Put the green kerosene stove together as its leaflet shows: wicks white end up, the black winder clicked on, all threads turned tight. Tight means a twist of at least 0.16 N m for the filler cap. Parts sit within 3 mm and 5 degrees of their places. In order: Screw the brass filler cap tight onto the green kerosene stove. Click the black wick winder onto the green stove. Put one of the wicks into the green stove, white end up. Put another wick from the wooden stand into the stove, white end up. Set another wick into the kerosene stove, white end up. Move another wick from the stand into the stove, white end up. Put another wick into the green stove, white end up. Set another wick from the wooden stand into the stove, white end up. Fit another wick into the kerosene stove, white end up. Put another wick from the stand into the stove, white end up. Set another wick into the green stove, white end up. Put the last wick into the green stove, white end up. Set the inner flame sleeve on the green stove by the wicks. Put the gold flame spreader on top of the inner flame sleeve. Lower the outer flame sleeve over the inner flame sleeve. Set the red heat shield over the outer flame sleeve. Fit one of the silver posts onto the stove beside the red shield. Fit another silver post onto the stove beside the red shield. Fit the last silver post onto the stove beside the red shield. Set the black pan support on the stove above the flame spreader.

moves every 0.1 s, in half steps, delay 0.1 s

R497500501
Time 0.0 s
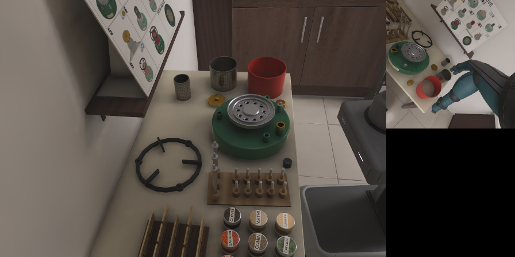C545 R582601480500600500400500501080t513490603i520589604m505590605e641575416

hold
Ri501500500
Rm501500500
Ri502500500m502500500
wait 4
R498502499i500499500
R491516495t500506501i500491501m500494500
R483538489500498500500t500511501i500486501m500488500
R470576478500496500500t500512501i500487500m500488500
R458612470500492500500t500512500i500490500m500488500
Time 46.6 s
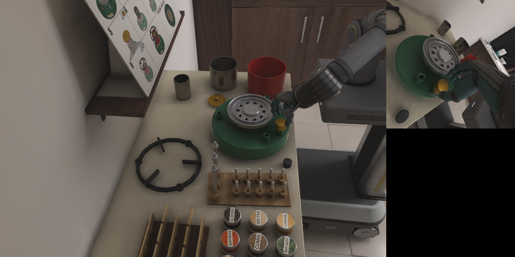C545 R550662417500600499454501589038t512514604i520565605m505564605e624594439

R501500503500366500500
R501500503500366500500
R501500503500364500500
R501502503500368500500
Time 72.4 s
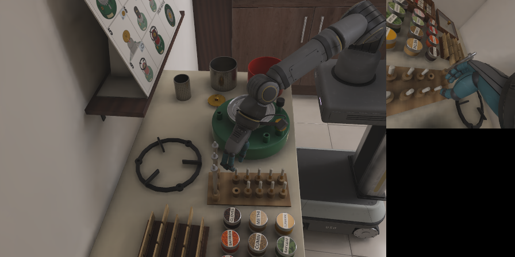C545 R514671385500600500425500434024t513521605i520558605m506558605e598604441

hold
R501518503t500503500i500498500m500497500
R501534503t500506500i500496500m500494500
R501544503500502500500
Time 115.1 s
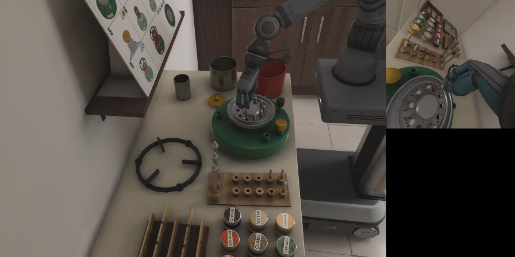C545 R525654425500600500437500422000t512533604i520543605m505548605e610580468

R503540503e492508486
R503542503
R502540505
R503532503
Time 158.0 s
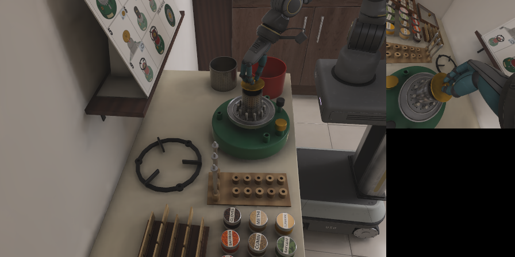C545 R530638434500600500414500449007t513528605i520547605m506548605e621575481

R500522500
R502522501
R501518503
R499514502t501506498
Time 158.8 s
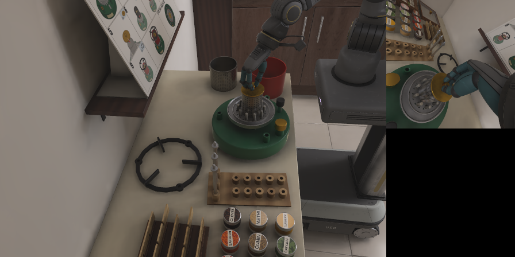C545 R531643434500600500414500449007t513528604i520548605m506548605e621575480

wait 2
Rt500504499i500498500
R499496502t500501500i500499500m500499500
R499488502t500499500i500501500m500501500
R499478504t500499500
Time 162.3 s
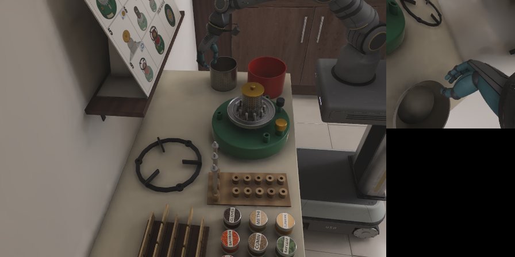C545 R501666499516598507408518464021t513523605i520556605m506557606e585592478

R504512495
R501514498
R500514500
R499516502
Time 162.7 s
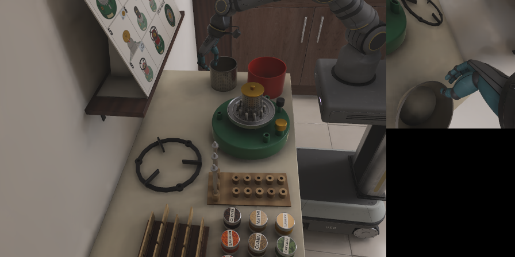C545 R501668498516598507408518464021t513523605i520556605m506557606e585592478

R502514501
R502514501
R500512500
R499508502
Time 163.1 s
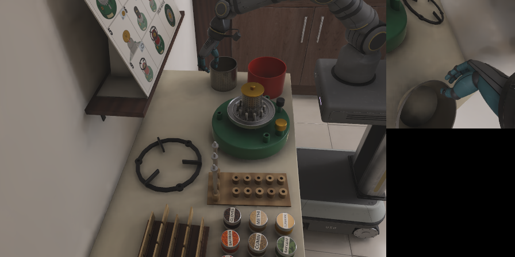C545 R502670498517598507408518464021t513523605i520556605m506557606e584593478

R499504502
hold
hold
R499502502t499505500i500495500m500495500
Ri500494500m500494500
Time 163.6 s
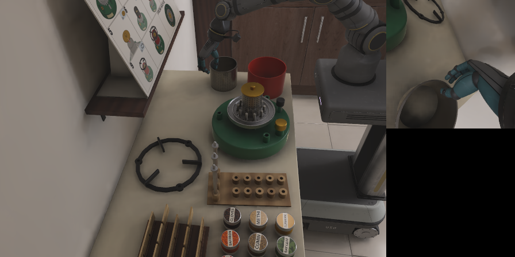C545 R502671498516598507408518464020t513523605i520556605m506556606e584593478

Rt500505500i500494500m500494500
Rt500505500i500494500m500494500
R500500500t500505500i500494500m500494500
Rt500505500i500494500m500494500
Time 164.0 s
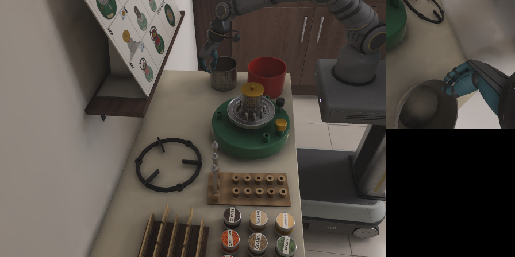C545 R501671499516598507408518464006t513529605i520548606m506549606e584593478

Rt500505500i500494500m499494500
Rt500501499i499498499m499498499
Rt501510496i498495497m499495497
Rt503520491i497492496m499491494
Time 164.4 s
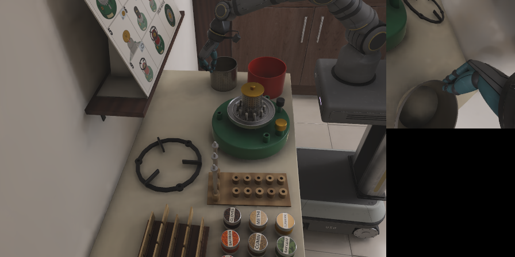C545 R501671498516598507408518464000t512531605i520543606m505544606e584593478

Rt504526487i497491494m499489493
Rt504525488i498491495
Rt504526488i498489494m499489494
hold
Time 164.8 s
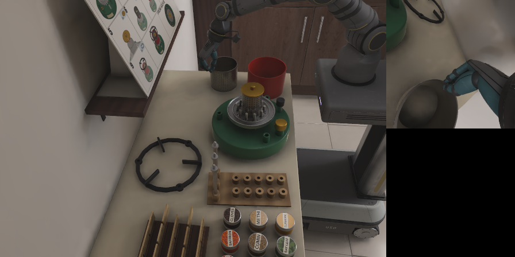C545 R501672498516598506408518464000t512533604i520542605m506543604e584593478

Rt503525488i497489495
hold
Rt505524488
hold
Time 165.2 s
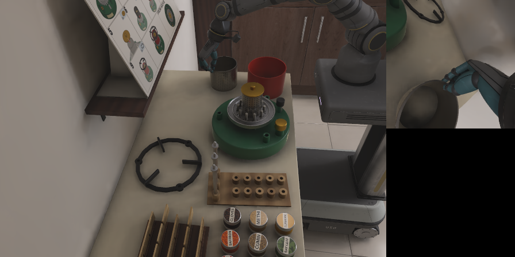C545 R501672498516598507408518464000t512533604i523541605m505543605e584593478

hold
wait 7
R499486502
R500468500e507494494
R502434494e518486492
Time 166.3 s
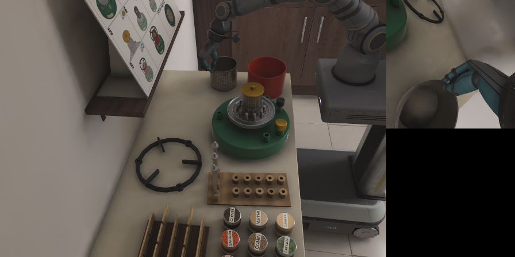C545 R501671498516598507408518464000t513533604i523541605m505543605e584593478

R505406487e528478489
R509386469e537470486
R511378453
R516380433
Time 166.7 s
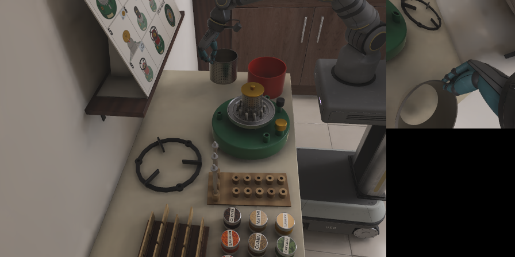C545 R502658496516598507408517464000t513533604i523541605m505543605e588590477

R519386420
R523396408
R524404400501500498500
R526414394
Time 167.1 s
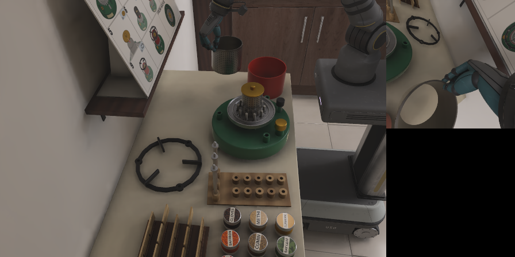C545 R505639484516598507408517464000t513533604i523541605m505543605e596585474

R525420390499500497500
R528426387
R527430384499500497500e520500469
R529438381
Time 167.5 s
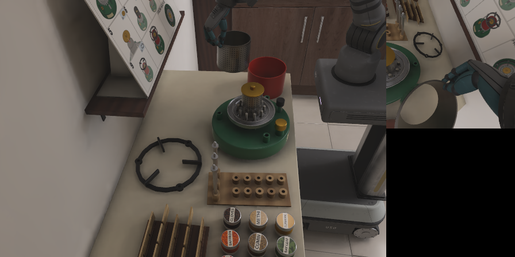C545 R509626466517598507408518465000t513533604i523541605m505543605e602582470

R529446381501500498500
R527458384
R526470394
R523484408
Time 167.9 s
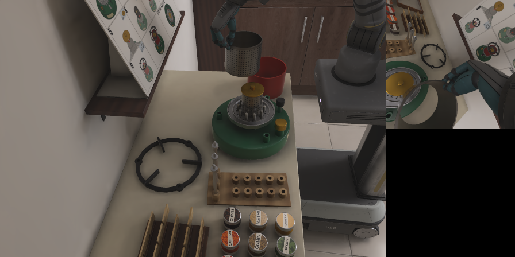C545 R514616446517598507408519465000t513533604i523541605m505543605e604583465

R519496426
R514506445
R509510465
R505512481
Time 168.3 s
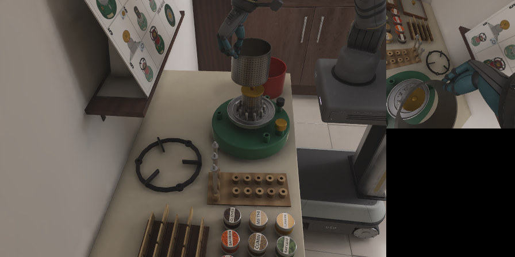C545 R517615432518598507408519465000t513533604i523541605m505543605e605584461

R501510492499500497500
hold
hold
R501498503500500500500
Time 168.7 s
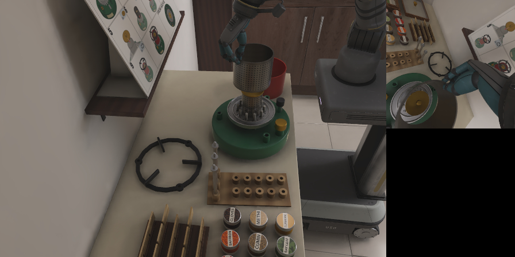C545 R518617429518598507408520465000t513533604i523541605m505543605e605585460

R501498503
hold
hold
hold
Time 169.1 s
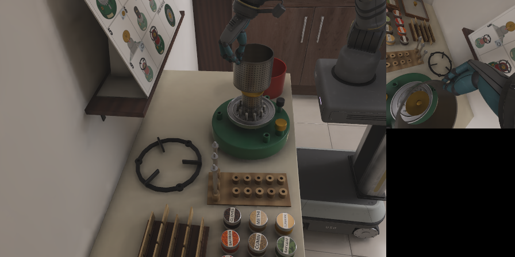C545 R518617429518598507408519465000t513533604i523541605m505543605e605584460

hold
hold
R501498504
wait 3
R500510500505500498500
R501522498508500495500
R499534496509500493500
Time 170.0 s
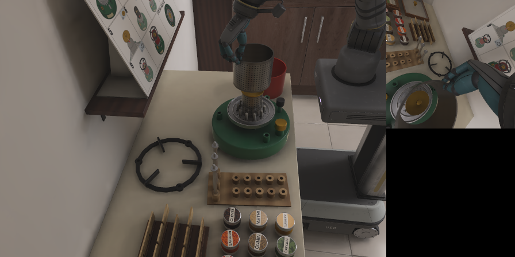C545 R518617429518598507408520465000t513533604i523541605m505543605e605584460

R499538497507500494500
R498544499507500494500
R496552501505500493500
R496564501505500493500
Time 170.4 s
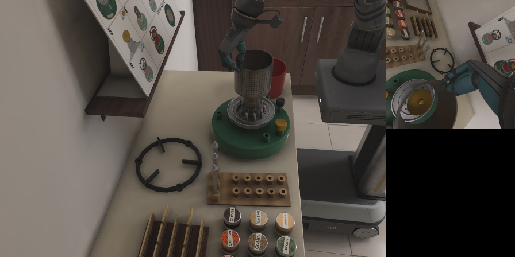C545 R518623428522597512409525466000t513533604i523541605m505543605e604586458

R494574500503500491500e490518481
R494574500503500491500
R494566500503500492500
R496554501502500494500
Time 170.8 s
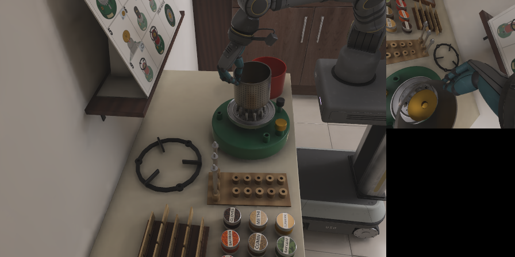C545 R517635428526595514411530467000t513533604i523541605m505543605e602589455

R497544501502500494500
R499532502
R499522502
R496514501
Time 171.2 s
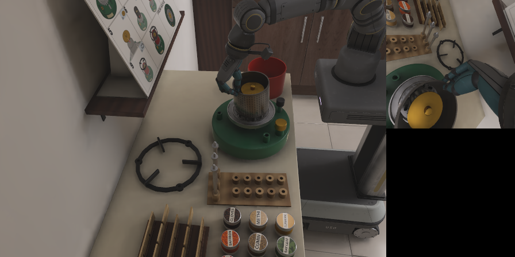C545 R517643428529594515412533467000t513533604i523541605m505543605e600591453

R494512500
R492508499499500502500
R496506501
R501502503497500508500
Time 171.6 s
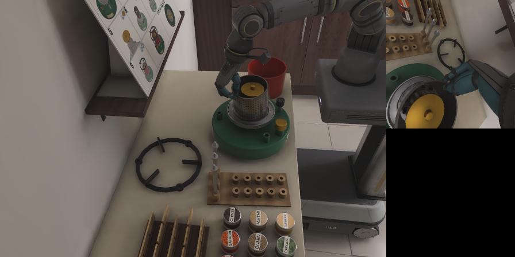C545 R516646427530594515412533467000t513533604i523541605m505543605e600592453

R509500505496500511500
R514500509493500512500
R516500510493500512500
R512500509
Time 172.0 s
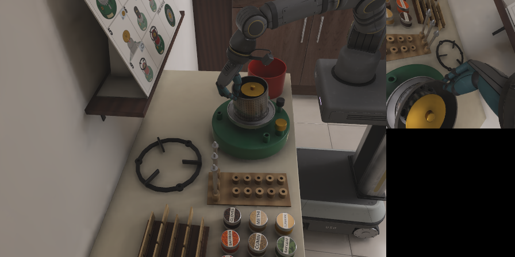C545 R517646428525596513410528466000t513533604i523541605m505543605e603589454

hold
hold
hold
hold
R497502501500500500500t502513495i497495498m500494497
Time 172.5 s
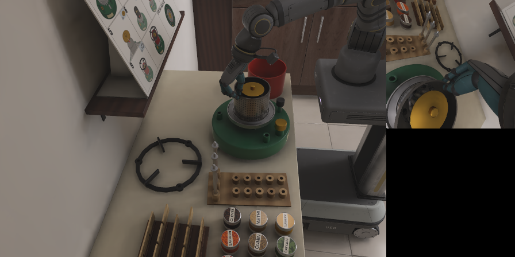C545 R518646428521597512409524466000t513533604i523541605m505543605e606586455

R496502501t500499500i500499500m500499500
R496498501i500501500m500501500
R496492501t500499500i500502500m500502500
R497480501i501503500m500503500
R497468501t500499500i501503500m500503500
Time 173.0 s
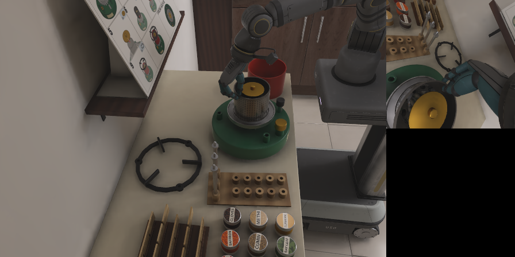C545 R517646428521597512409524466001t513530605i523543605m505545605e606587455

R499464502t500496499i500507500m500505500
R499466502i499506500m500505500
R499478504t500499500i498505501
Ri498503500
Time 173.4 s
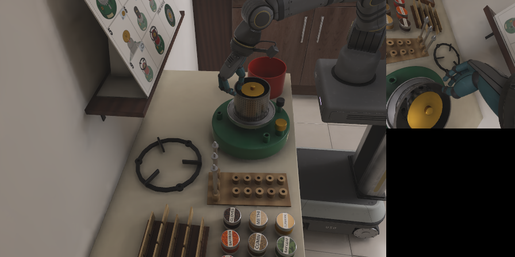C545 R517641428521597512409524466010t512527604i523549605m505550605e606586456

Ri498501500
R501498503
hold
hold
R499490515500502500500t500495500i500505500m500505500
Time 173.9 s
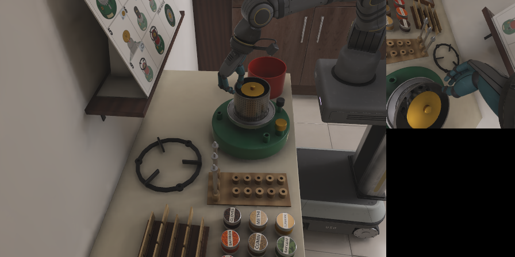C545 R517640428521597512409524466010t512528604i520551605m505551605e606586456

R500484534500506500500
R505484574499514497500
R510490612499524497500e524474534
R519502641499532496500
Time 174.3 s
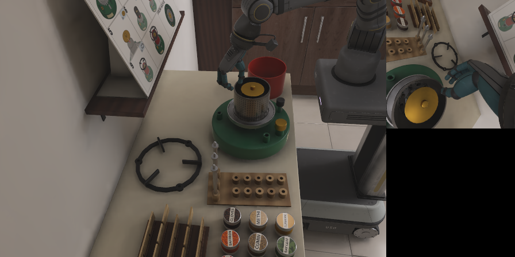C545 R517638433521597511408524469019t512523605i520555605m505555605e606585458

R526512656499538496500
R533522661500542494500
R537530660498544493500
R542538658498546493500e528478551
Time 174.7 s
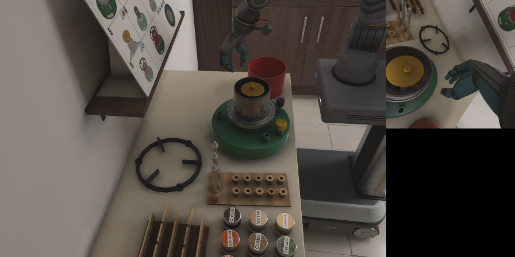C545 R521639457525597505404526487020t512523604i520556605m505556605e612580466

R546548653498546495500
R552562644499544496500
R551574634499542496500
R546584606499534496500
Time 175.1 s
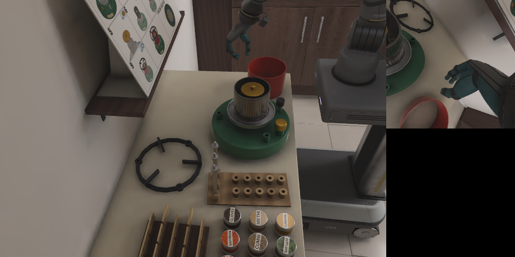C545 R529647482528596497405529512020t512523604i520556605m505556605e616576475

R535586579499528496500
R521574546499518497500
R510554525501512498500
R503530510
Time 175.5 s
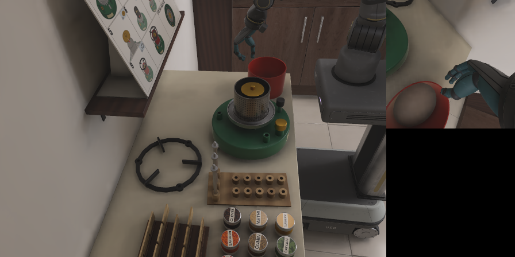C545 R535660497530595491409531528020t512523604i520556605m505556605e615576477

R501514504
hold
hold
hold
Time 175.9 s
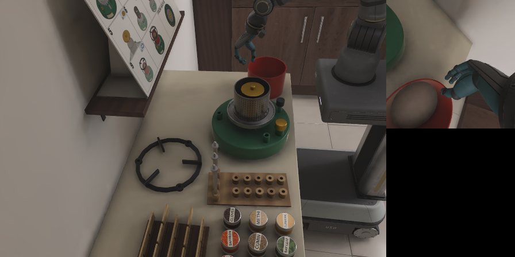C545 R536664498530595490410531531020t512523604i520556605m505556605e613577475

hold
hold
R498500499
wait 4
R500504500
R501508498499502502500
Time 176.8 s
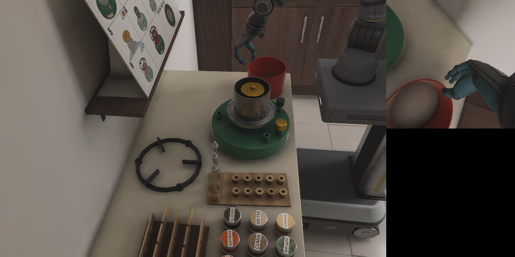C545 R536664497530595490410531531020t512523604i520556605m505556605e613577475

R501512498
R501514498
R500516500
R500516500
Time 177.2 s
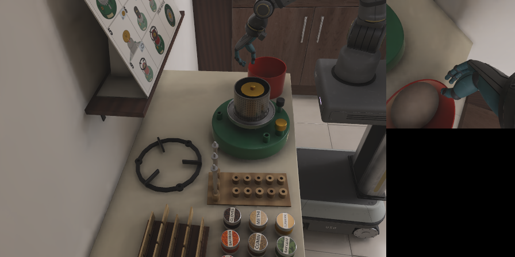C545 R536666497529595490410531531020t512523604i520556605m505556605e613577475

R499514502
R499514502
R499514502
hold
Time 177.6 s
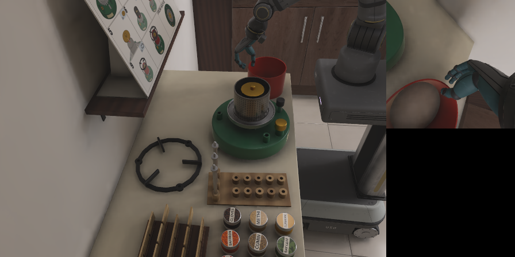C545 R536669497529595490410531531020t512523604i520556605m505556605e611578474

R499506502
hold
hold
hold
R500500500t500505500i500497500m500496500
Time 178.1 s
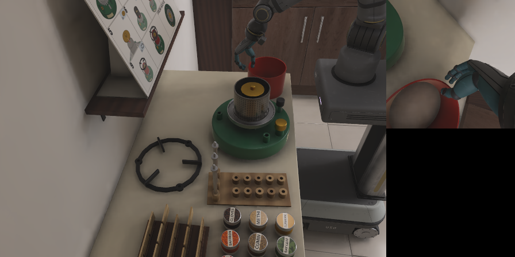C545 R536670497529595490410531531020t512523604i520556605m505556605e610578474

R500502500i500496500
Rt500505500i500496500m500496500
Rt500505500i499496500m500496500
Rt500504500i499496500m500496500
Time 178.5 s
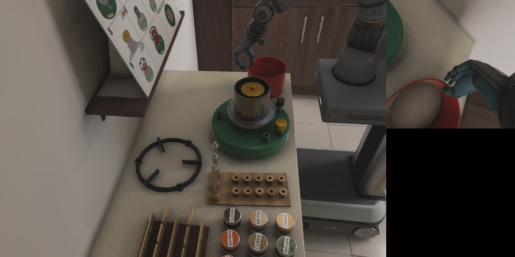C545 R536670497529595490410530531011t513528605i520552605m505552605e610578474

Rt500505500i500496500m500496500
Rt500505500i500496500m500496500
Rt500501500i500496500m500496500
Rt500499499i500495500m500495500
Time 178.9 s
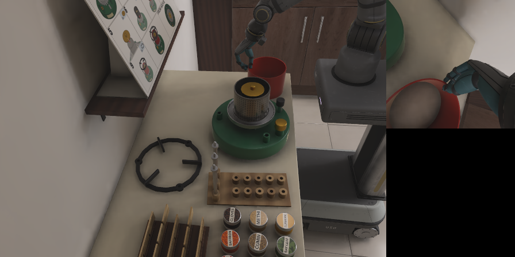C545 R536670497529595490410531531002t513532605i520547605m505547605e610578474

Ri500495500m500499500
Rt501512497i499497499m500497498
Rt502522492i498494497m500494496
Rt503528488i497491495m499490494
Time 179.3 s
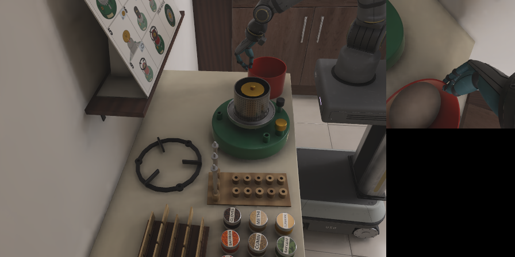C545 R536670497529595490410531531000t512532604i520544606m505545605e610578474

Ri497490494
R499500502498500499500i497489494m499489494
hold
hold
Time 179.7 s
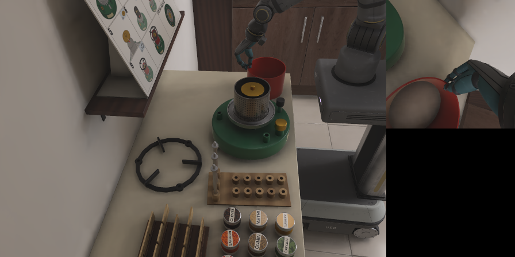C545 R536670497529595490410531531000t511534604i518545605m501544605e610578474

hold
Rt507524488
hold
Rt507524489
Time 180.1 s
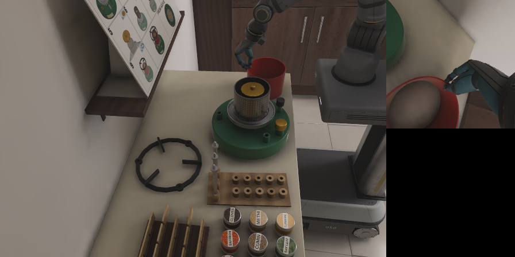C545 R536670497529595489410531531000t512534604i518545605m501544604e610578474

hold
hold
hold
hold
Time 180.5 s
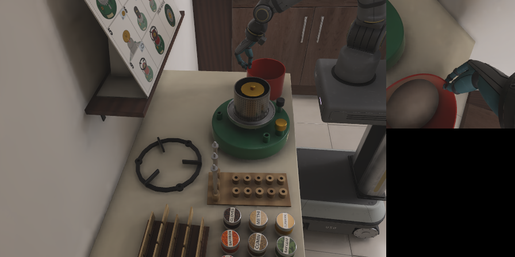C545 R536670497529595489410531531000t513535604i518545605m501543604e610578474

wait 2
R499486502
R497466501
R498430499500504500500e534488512
R499398496500510500500
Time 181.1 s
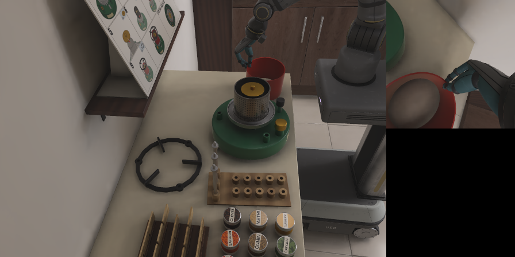C545 R536668497529595489410531531000t514535604i518546605m501543604e611578474

R499374491499516497500
R501364485499520496500e545488523
R499360478498524495500
R498360465498526495500
